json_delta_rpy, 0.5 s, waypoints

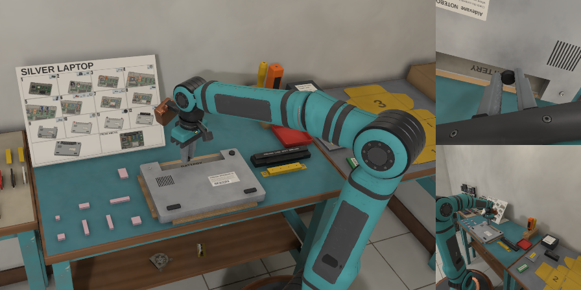R 522 176 75, 0 -1 -100, -36 93 0, 19. Camera -431 733 994, 65 -45 -62, -50 -86 11

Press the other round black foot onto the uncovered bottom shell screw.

{"arm": {"position": {"x": 49.0, "y": 109.2, "z": -18.9}, "rotation": {"roll": 0.5, "pitch": -0.2, "yaw": 1.4}, "grip": 0.06}}
